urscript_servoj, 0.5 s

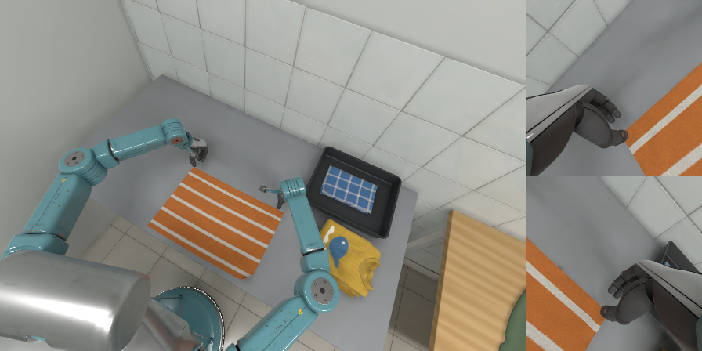R joints 99 32 -83 74 74 -77 39, 649 -194 830, -31 1 -95, 95 6 -31, 27, tips 15 26 124, 21 67 125, 4 68 125. L joints 98 31 -79 72 72 -78 37, 653 185 831, -32 -1 -95, -95 8 31, 26, tips 15 -26 125, 21 -67 125, 4 -67 125. Torso joints 166. Base. Camera 277 -230 1692, 45 15 -88, 44 -89 7
servoj([1.7358, 0.5669, -1.4443, 1.2906, 1.2845, -1.3413, 0.6873]) # right
rq_move(185) # right
set_thumb([0.015, 0.026, 0.124]) # right
set_index([0.021, 0.067, 0.125]) # right
set_middle([0.004, 0.068, 0.125]) # right
servoj([1.7043, 0.5346, -1.3824, 1.2592, 1.2555, -1.3658, 0.6537]) # left
rq_move(186) # left
set_thumb([0.015, -0.026, 0.125]) # left
set_index([0.021, -0.067, 0.125]) # left
set_middle([0.004, -0.067, 0.125]) # left
set_torso([0.166])
set_base([0.000, 0.000, 0.0000])

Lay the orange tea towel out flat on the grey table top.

servoj([1.7570, 0.6438, -1.4259, 1.4713, 1.1998, -1.3145, 0.7979]) # right
set_middle([0.004, 0.069, 0.125]) # right
servoj([1.7208, 0.6139, -1.3628, 1.4474, 1.1749, -1.3377, 0.7656]) # left
rq_move(187) # left
